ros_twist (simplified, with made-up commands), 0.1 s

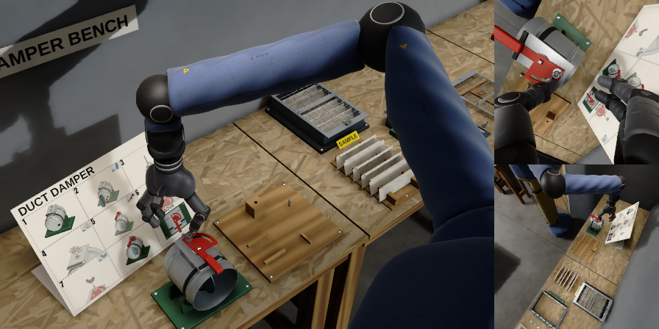R 787 -393 1101, 0 0 -100, 94 33 0, 68, tips 0 -45 175, 15 46 176, -15 46 177. Base. Camera 135 191 2086, 44 -58 -68, -79 -61 0

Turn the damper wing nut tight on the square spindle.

twist: {linear: {x: -0.050, y: 0.038, z: -0.003}, angular: {x: 0.00, y: 0.00, z: 0.00}}
gripper: {position: 0.072}
thumb: {thumb_x: 0.000, thumb_y: 0.000, thumb_z: 0.000}
index: {index_x: 0.000, index_y: 0.000, index_z: 0.000}
middle: {middle_x: 0.000, middle_y: 0.000, middle_z: 0.000}
cmd_vel: {linear: {x: 0.000, y: 0.000}, angular: {z: 0.00}}
